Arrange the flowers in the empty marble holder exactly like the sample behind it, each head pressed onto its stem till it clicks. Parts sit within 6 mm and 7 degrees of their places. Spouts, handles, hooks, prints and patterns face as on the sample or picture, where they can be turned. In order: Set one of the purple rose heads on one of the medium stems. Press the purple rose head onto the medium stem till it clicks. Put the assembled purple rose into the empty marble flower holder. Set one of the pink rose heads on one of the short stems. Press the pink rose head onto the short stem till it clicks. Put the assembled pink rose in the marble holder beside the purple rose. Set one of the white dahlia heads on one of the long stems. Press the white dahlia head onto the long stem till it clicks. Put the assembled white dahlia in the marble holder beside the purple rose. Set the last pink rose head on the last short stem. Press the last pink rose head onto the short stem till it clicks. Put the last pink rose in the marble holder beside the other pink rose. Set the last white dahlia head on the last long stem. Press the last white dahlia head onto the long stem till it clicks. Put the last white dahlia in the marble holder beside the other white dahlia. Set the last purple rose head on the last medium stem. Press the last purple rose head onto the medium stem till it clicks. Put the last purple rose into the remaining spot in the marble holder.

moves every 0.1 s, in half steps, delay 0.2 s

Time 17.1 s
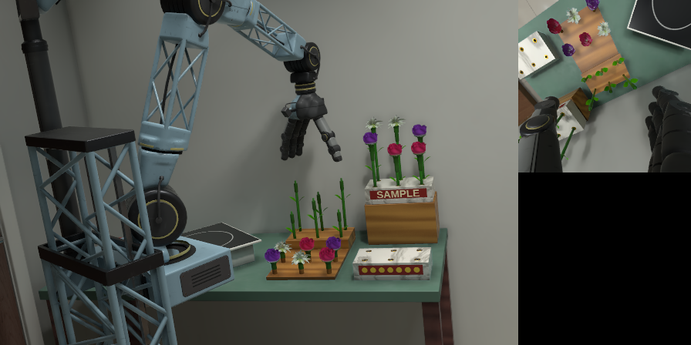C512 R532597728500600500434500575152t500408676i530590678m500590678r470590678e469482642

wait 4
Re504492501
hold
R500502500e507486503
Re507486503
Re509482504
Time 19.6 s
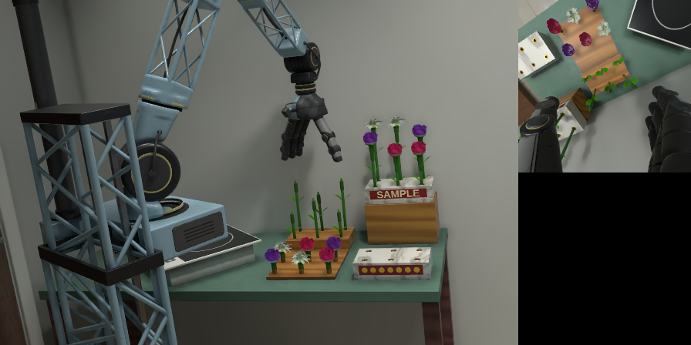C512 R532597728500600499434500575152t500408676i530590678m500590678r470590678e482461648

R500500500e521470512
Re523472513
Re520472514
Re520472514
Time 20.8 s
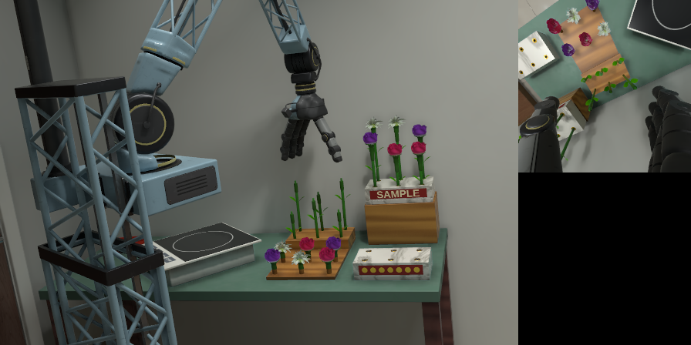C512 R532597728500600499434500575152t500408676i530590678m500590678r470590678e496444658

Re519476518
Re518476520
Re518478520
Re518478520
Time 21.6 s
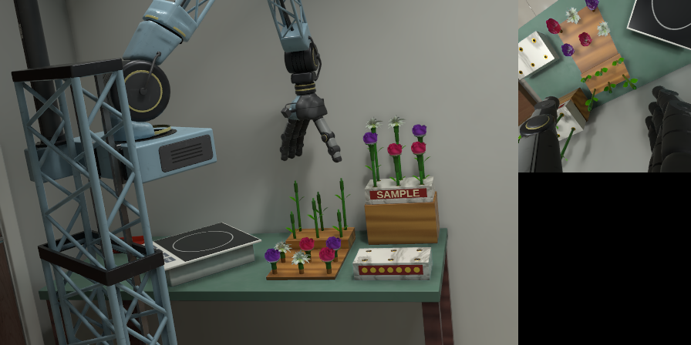C512 R532597728500600499434500575152t500408676i530590678m500590678r470590678e504435666

Re515480521
Re515480523
Re513482522
R500498500e510484519
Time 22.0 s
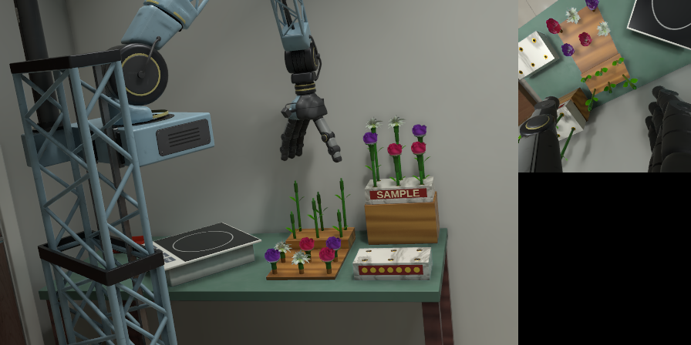C512 R532597728500600499434500575152t500408676i530590678m500590678r470590678e507431670

Re509486516
Re507488516
Re508488514
Re508490514
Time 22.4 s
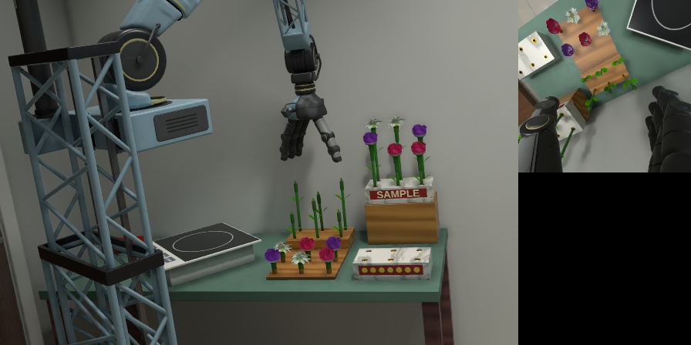C512 R532597728500600499434501575152t500408676i530590678m500590678r470590678e510428675

Re506490511
Re503492510
Re503494510
hold
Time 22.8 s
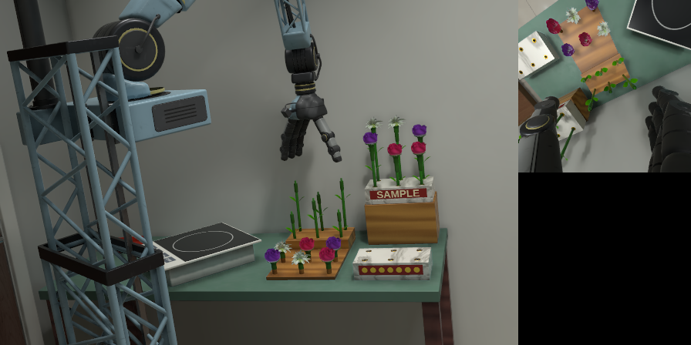C512 R532597728500600499434501575152t500408676i530590678m500590678r470590678e511426677

Re502494505
hold
R500496500
Re501498503
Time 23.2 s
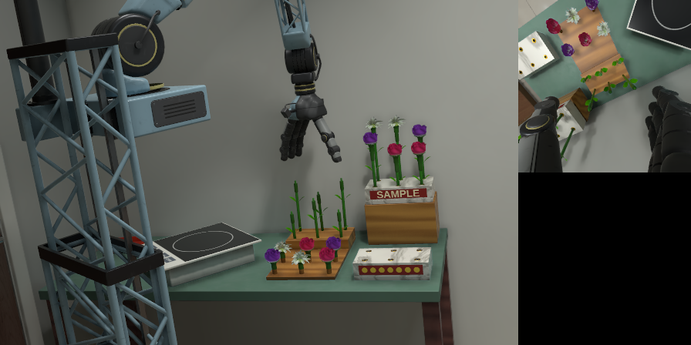C512 R532597728500600499434501575152t500408676i530590678m500590678r470590678e512425679

R500498500
hold
hold
hold
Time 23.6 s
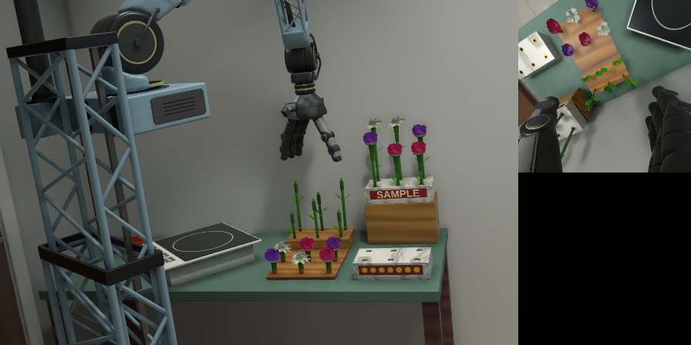C512 R532597728500600499434501575152t500408676i530590678m500590678r470590678e512425680

hold
Ri500505498r500505498
Ri500516492r500516492
Ri500522488r500522488
Ri500523486r500523486
Ri500516489r500516489
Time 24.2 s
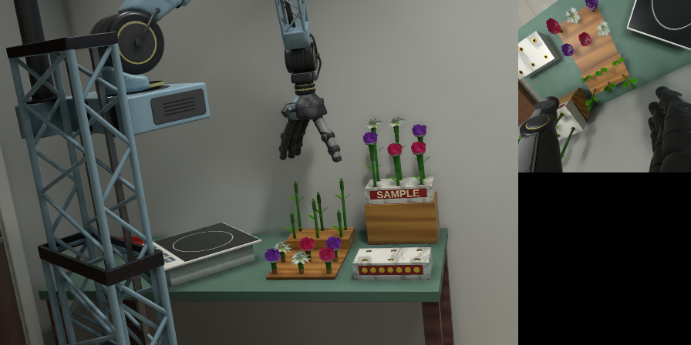C512 R532597728500600499434501575152t500408676i530599674m500590678r470599674e512425680

Ri500513490r500513490
Ri500509493r500509493
hold
Rt500502500i500503497m500499500r500503497
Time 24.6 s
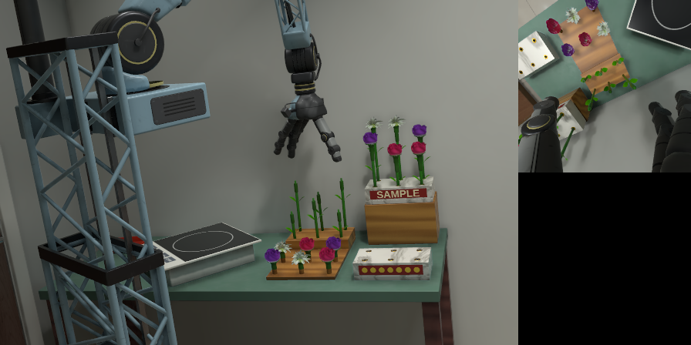C512 R532597728500600499434501575152t500407676i530620661m500590678r470620661e512425680

R500498489t500505500i500501499m500495500r500501499
R502496477t500508500m500492500
R504492467502508501500t500510500m500490500
R505492465503516499500t500511500m500490500
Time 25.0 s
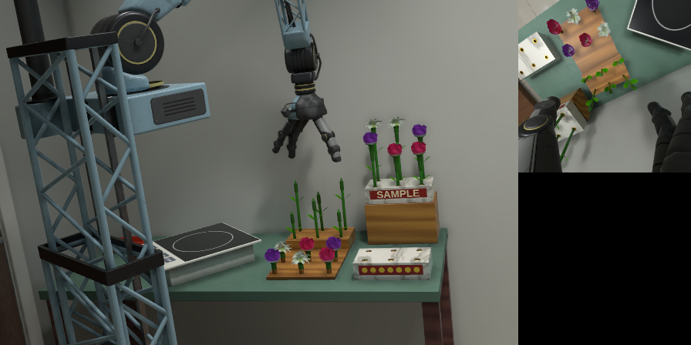C512 R532597727500600499434501575152t500411676i530624657m500587679r470624657e512424679

R502494468503526497500t500509499m500490499
R499496476503532497500t500507499m500490499
R499496480503536497500t500506499m500496499
R502496479501538496500t500506500m500496500
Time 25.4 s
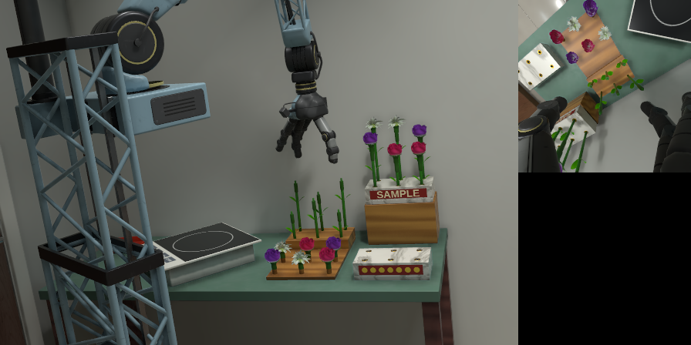C512 R532595720502600501445500584128t500423676i530625657m500574678r470625657e511421677

R502496479501538496500t500501501m500496501
R501496481501536496500t500505502i500496504m500482501r500496504
R501496481502536494500t500499500i500500501m500498500r500500501
R501496481500536494500t500503499
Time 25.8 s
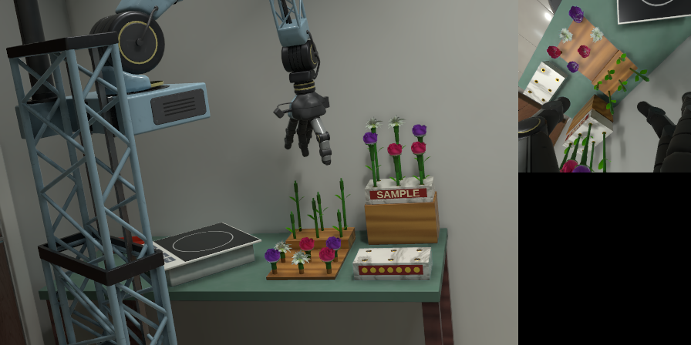C512 R533595716505600503470499595118t500427676i530625657m500568678r470625657e506418679

R501496481500536496500t500503499
R500496483500536496500i500501499r500501499
R502498479500538496500
R502496479500536494500
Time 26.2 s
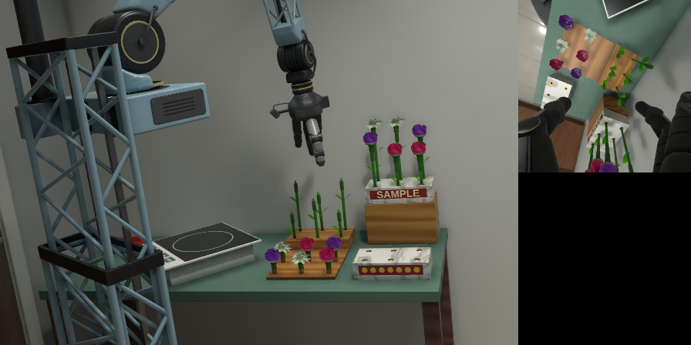C512 R533594712509600502496499600113t500430676i530623658m500566678r470623658e501416683

R500496483500530496500
R499496485500522496500i500502498r500502498
R502498490499512497500
hold
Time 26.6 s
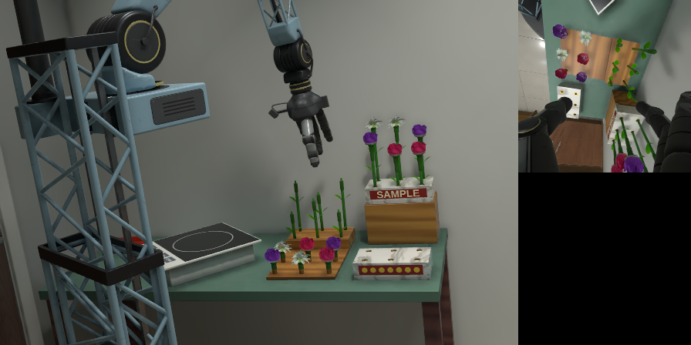C512 R533593708512599500520498598112t500431676i530623658m500567678r470623658e495415688

R500500500
hold
R499502497t500501500i500502498m500498500r500502498
R500504489500504500500t500505500m500495500
R502510479500508500500t500508500m500492500
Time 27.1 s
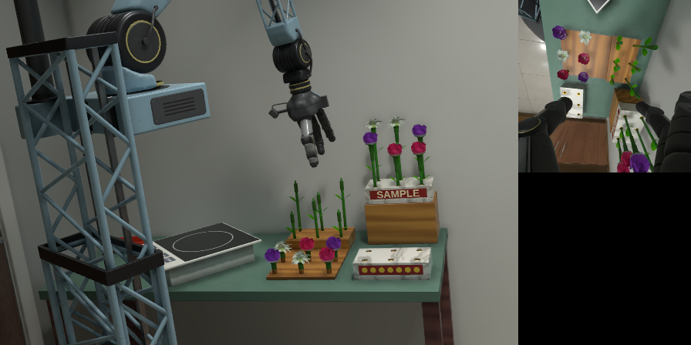C512 R533593707513599499523498597112t500431676i530623659m500567678r470623659e493415689

R505520459499518497500t500511500m500489500
R507532445500528496500t500509500m500488500
R505542442498534495500t500507500m500488500
R504550446498536495500t500505500m500488500
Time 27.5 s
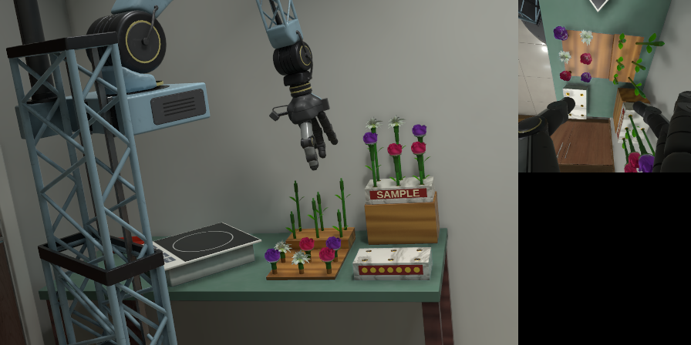C512 R534595703514599498530498595099t500437676i530622659m500560678r470622659e494416690

R503554454498536495500t500506500m500488500
R502556462498536495500t500507500m500495500
R503560471496536494500t500508500m500495500
R502564479496538494500t500510500
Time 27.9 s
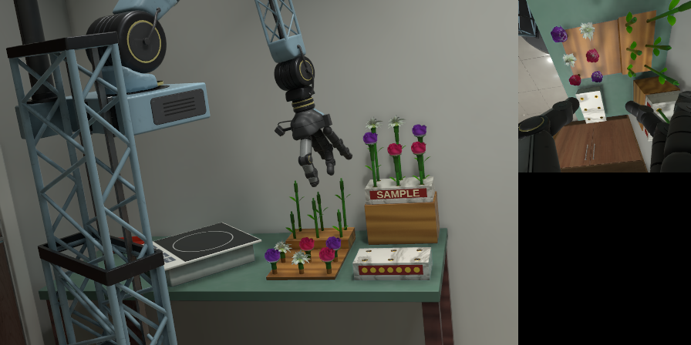C512 R535605691516598493553497585078t500444676i530622659m500545678r470622659e498425697

R499568485495538496500t500501500m500496500
R500570489495536496500t500509499i500500499m500484497r500500499
R500572494495534496500t500502500i500503497m500499500r500503497
R498574499495534496500t500505500i500503497r500503497
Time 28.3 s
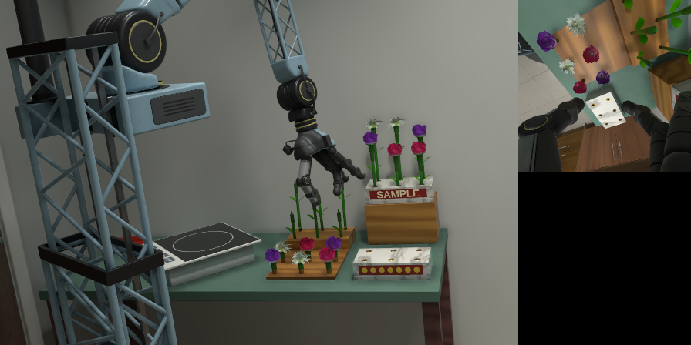C512 R535618686516598486574497567065t500452676i530622659m500541678r470622659e500438707

R497566501497528497500i500503497m500508501r500503497
R499554502499518497500i500503497r500503497
R500534500501508498500m500502500
R498520499i500503497r500503497
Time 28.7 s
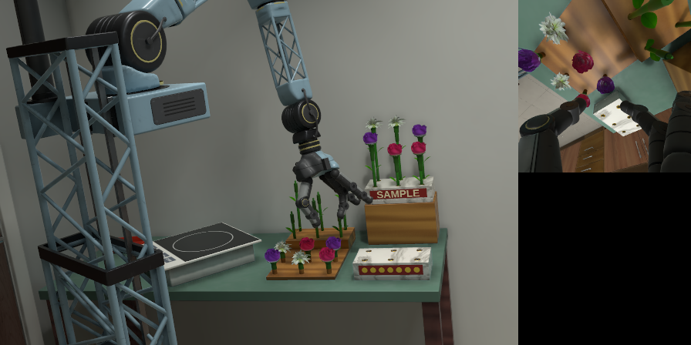C512 R535633686514597479588497547059t500456676i530620661m500539678r470620661e502455717

R500508500500500500500i500503497r500503497
Ri500503497r500503497
R500500500i500503497r500503497
hold
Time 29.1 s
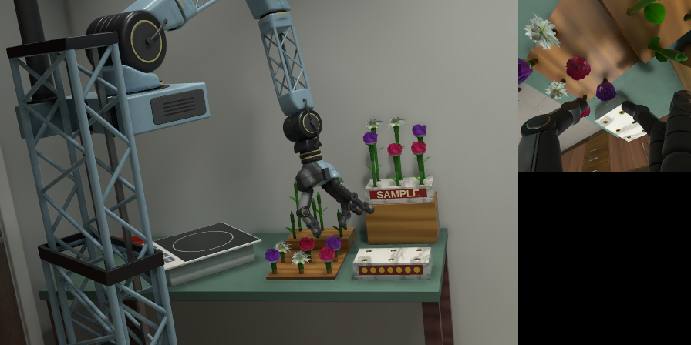C512 R535638686514597478590497544060t500457676i530618663m500540678r470618663e503460718

Ri500505496r500505496
R502510501
R504520501501500498500
R504534500i500505496r500505496
R504540501i500505496r500505496
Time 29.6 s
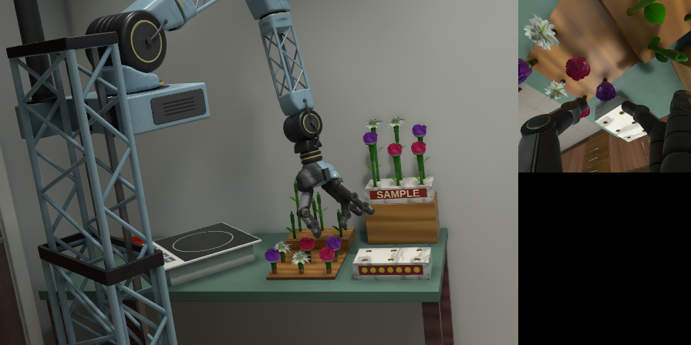C512 R535639686514597478590497544060t500457676i530618663m500540678r470618663e503461718

R502538501
R500528500t500502500m500499500
R498518499t500505500m500495500
R500510500t500505500
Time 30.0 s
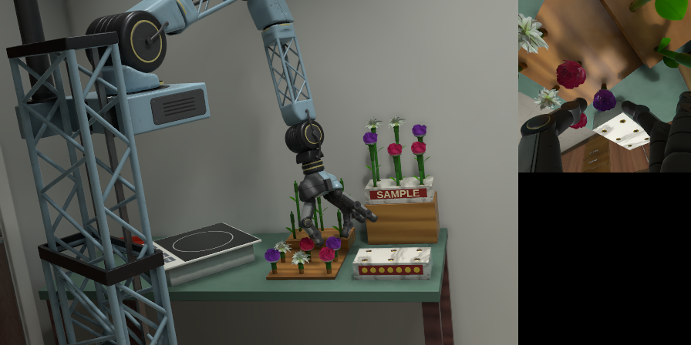C512 R536647686515597478590496544060t500457676i530623658m500540678r470623658e505468720

Rt500505500
R501502498t500505500m500495500
Rt500505500m500495500
Rt500505500
